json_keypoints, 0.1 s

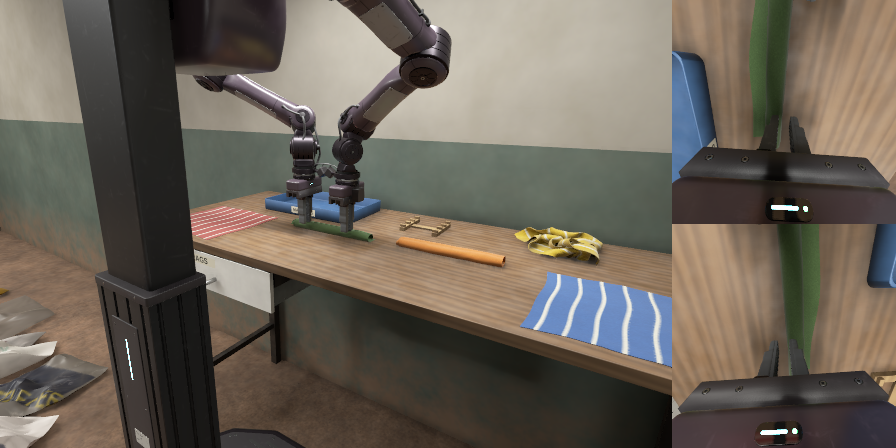R 422 -70 887, 1 0 -100, 100 1 1, 15. L 423 76 887, 1 0 -100, -100 -1 -1, 15. Base. Camera -459 -627 1202, 80 54 -28, 56 -83 0
{"right": {"points": [421.3, -70.1, 1007.1, 404.6, -70.5, 887.0, 439.3, -70.2, 887.2]}, "left": {"points": [421.9, 76.1, 1007.5, 405.1, 75.6, 887.4, 440.1, 75.9, 887.6]}, "base": [0.0, 0.0, 0.000]}

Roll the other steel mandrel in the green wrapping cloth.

{"right": {"points": [421.3, -70.6, 1004.2, 404.2, -71.1, 884.2, 439.0, -70.9, 884.3]}, "left": {"points": [422.2, 76.3, 1004.6, 404.7, 75.9, 884.6, 439.6, 76.2, 884.6]}, "base": [0.0, -0.2, 0.000]}
